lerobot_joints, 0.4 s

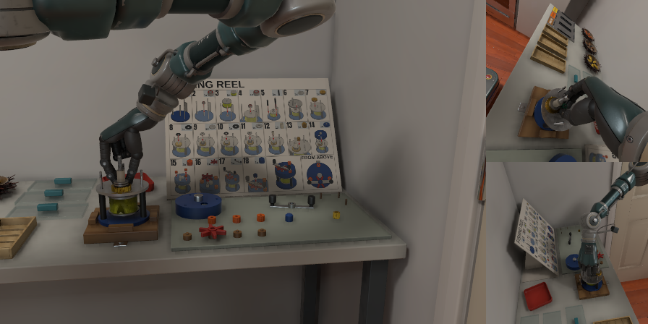R joints 99 63 -120 98 -54 43 119, 503 -215 104, -1 0 -100, 28 96 0, 6, tips 15 36 124, 24 58 125, 6 56 125, -10 41 60, -21 41 54. Torso joints 768. Base. Camera -369 -321 361, 96 -14 -26, -14 -99 1
{"j1.pos": 98.5, "j2.pos": 63.3, "j3.pos": -119.8, "j4.pos": 97.7, "j5.pos": -54.5, "j6.pos": 43.4, "j7.pos": 119.2, "grip.pos": 6, "thumb_x.pos": 15.3, "thumb_y.pos": 36.2, "thumb_z.pos": 124.3, "index_x.pos": 23.9, "index_y.pos": 58.0, "index_z.pos": 125.5, "middle_x.pos": 6.1, "middle_y.pos": 55.6, "middle_z.pos": 125.1, "ring_x.pos": -10.0, "ring_y.pos": 41.0, "ring_z.pos": 59.9, "little_x.pos": -21.4, "little_y.pos": 40.5, "little_z.pos": 54.2, "t1.pos": 767.9, "forward.pos": 0.0, "left.pos": 0.0, "turn_left.pos": 0.0}

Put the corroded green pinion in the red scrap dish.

{"j1.pos": 99.4, "j2.pos": 63.6, "j3.pos": -119.8, "j4.pos": 98.2, "j5.pos": -54.8, "j6.pos": 44.0, "j7.pos": 120.0, "grip.pos": 0, "thumb_x.pos": 16.0, "thumb_y.pos": 41.1, "thumb_z.pos": 123.1, "index_x.pos": 22.8, "index_y.pos": 54.9, "index_z.pos": 124.5, "middle_x.pos": 6.0, "middle_y.pos": 52.9, "middle_z.pos": 124.0, "ring_x.pos": -10.5, "ring_y.pos": 41.3, "ring_z.pos": 59.4, "little_x.pos": -21.2, "little_y.pos": 40.7, "little_z.pos": 53.7, "t1.pos": 767.9, "forward.pos": 0.0, "left.pos": 0.0, "turn_left.pos": 0.0}
